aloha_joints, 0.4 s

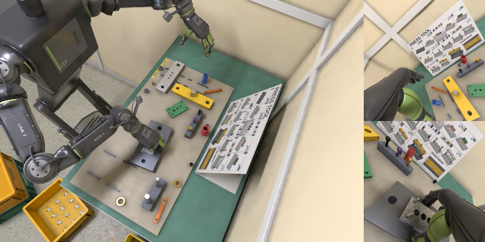R joints 60 34 -79 110 31 -78 70, 486 -79 52, -1 0 -100, 99 11 -1, 70, tips 15 4 124, 24 89 125, 6 90 126, -10 40 66, -22 39 59. L joints 63 55 -32 114 60 -101 39, 488 291 292, 0 0 -100, -100 0 0, 96, tips 15 12 123, 21 -106 124, 4 -106 125, -13 -107 122, -28 -104 102. Torso joints 474. Base. Camera 719 -380 972, -16 44 -88, 89 46 7
[1.093, 0.953, -0.557, 1.990, 1.052, -1.764, 0.674, 1.00, 0.015, 0.012, 0.123, 0.021, -0.106, 0.124, 0.004, -0.106, 0.125, -0.013, -0.107, 0.122, -0.028, -0.104, 0.102, 1.049, 0.596, -1.384, 1.914, 0.537, -1.354, 1.216, 0.73, 0.015, 0.004, 0.124, 0.024, 0.089, 0.125, 0.006, 0.090, 0.126, -0.010, 0.040, 0.066, -0.022, 0.039, 0.059, 0.474, 0.000, 0.000, 0.000]

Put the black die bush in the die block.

[1.094, 0.954, -0.557, 1.990, 1.052, -1.764, 0.674, 1.00, 0.015, 0.012, 0.123, 0.021, -0.106, 0.124, 0.004, -0.106, 0.125, -0.013, -0.107, 0.122, -0.028, -0.104, 0.102, 1.116, 0.596, -1.327, 1.964, 0.617, -1.447, 1.200, 0.73, 0.015, 0.004, 0.124, 0.024, 0.090, 0.126, 0.006, 0.090, 0.126, -0.010, 0.040, 0.066, -0.021, 0.039, 0.060, 0.474, 0.000, 0.000, 0.000]
